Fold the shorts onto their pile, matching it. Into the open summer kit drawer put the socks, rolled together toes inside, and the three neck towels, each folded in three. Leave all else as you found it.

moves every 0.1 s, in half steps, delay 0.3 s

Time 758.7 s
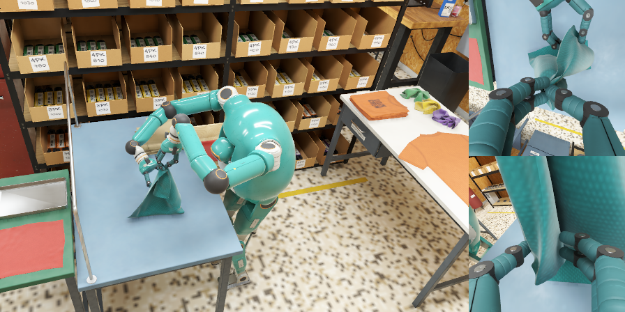C541 R449838582567539437427521435030t500474644i512521645m488521645e445803683 L454795567470595491589531534000t500507643i512496644m488496644e509757511

Rt500494504i500502503m500503503
Rt500495503i500502502m500502502
Rt500496502i500501502m500501502
Rt500497502i500502502m500501502
Rt500497501m500501501
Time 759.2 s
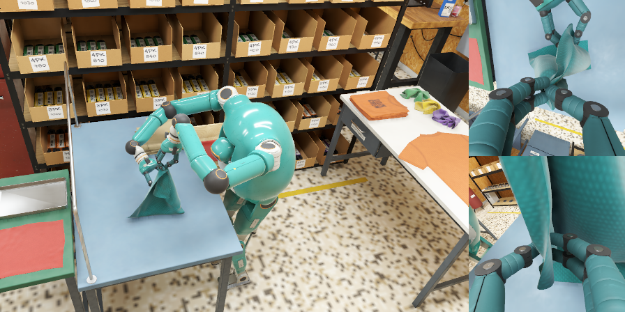C541 R449838582567539437427521435006t500485642i512509644m488508644e445803683 L454795567470595491589531534000t500507643i512496644m488496644e509757511

Rm500501501
hold
hold
Rt500500501
hold
hold
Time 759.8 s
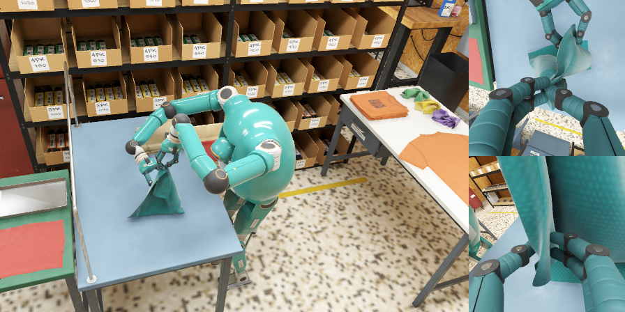C541 R449838582567539437427521435014t500480644i512511646m488511646e445803683 L454795567470595491589531534000t500507643i512496644m488496644e509757511

hold
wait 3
R498498503
R497496508
R497496508
hold
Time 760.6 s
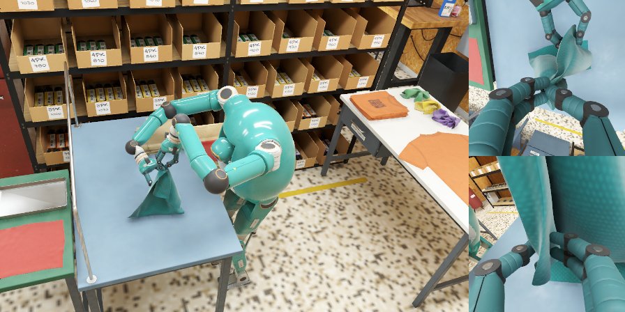C541 R449838582567539437427521435014t500480645i512511646m488511646e445803683 L454795567470595491589531534000t500507643i512496644m488496644e509757511

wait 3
Rt500506498i500495499m500495499
Rt500515494i500488495m500488495
Rt500524489i500482492m500482492
Rt500522489i500483491m500483491
Ri500486493
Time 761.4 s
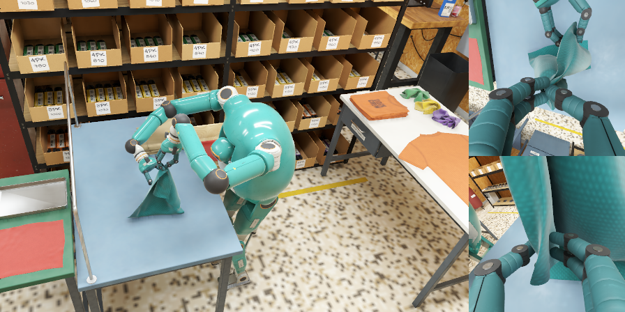C541 R449837583567539437427521435013t500481645i512510646m488510646e445803684 L454795567470595491589531534000t500507643i512496644m488496644e509757511

Ri500486493m500484492
hold
hold
hold
Ri500486493
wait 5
R497490508504502505500 L501496498
R495480516509504513500 L501492498
R493474519509504515500 L501488498
R494478517510506514500 L501490498499500502500
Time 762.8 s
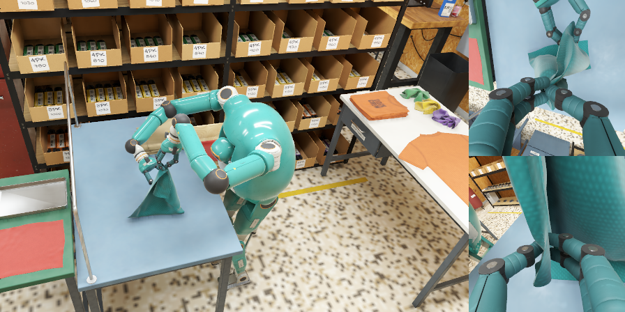C541 R449837583567539437427521435000t500488643i512504644m488506645e445803684 L454795567470595491589531534000t500507643i512496644m488496644e509757511

R494478517510506514500e493456526 L499490497
R493476519510506514500e494454525 L499488497
R493476519509504513500e496458524 L501488498
R495478518509504513500 L501490498
R495476518510506514500 L502492497
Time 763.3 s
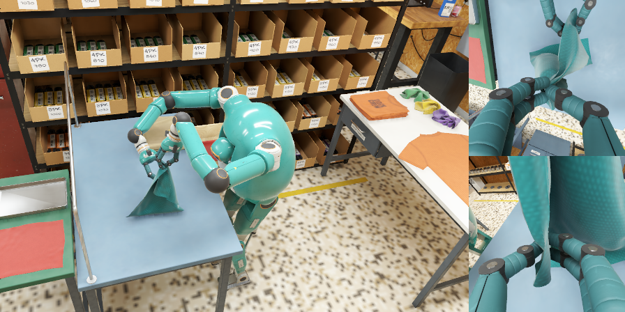C541 R446830588557555438421516441000t500488643i512504644m488506645e443790693 L454791567470595491589532534000t500507643i512496644m488496644e510756511

R494474517509506515500 L502490497
R495472516509504515500 L501488498
R494470513510504514500 L499486497499500502500
R494466513510506514500 L500484496
R496468514510506514500 L502484497
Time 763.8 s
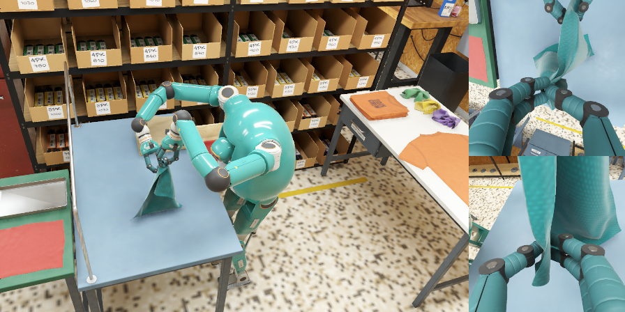C541 R444824593546567441416509446000t500488643i512504644m488506645e442780698 L455789566470595490588532534000t500507643i512496644m488496644e510754511

R497466512510506514500 L502484497e506488499
R495466511510504514500 L500486496e511480498
R495466511510504514500 L500486496501500503500e513476499
R497468512509506513500m500483492 L499486497e510480499
R496468514509506513500 L501486498e506488499
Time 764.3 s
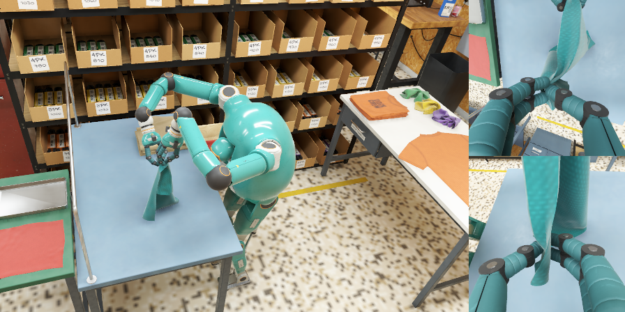C541 R443815597533577446413503451000t500488643i512504644m488506645e443768701 L455785565469595490588533534000t500507643i512496644m488496644e512751511

R494466513509504515500 L502484497e504490500
R496464509510504514500 L500484496
R498464506509504513500 L500486496
R497466505509506513500 L500486496499500502500
R497466505509506513500 L501484498
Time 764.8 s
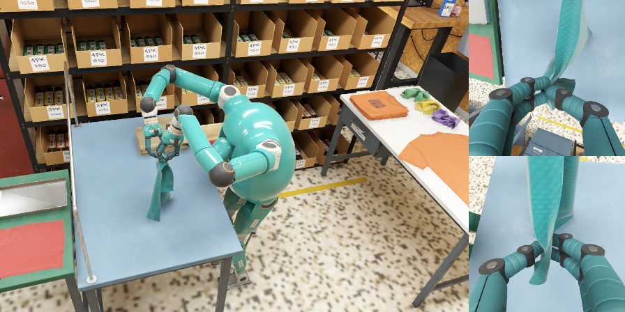C541 R441806600520585451411496455000t500488643i512504644m488506645e445758702 L455781564468594490588534534000t500507643i512496644m488496644e514747510

R500466504509504513500 L501484498
R500466504509504513500e509464494 L500486496
R500464504509504513500e510462492 L500486496
R497464505509504513500 L502484497499500502500
R497466505509506513500 L502484497
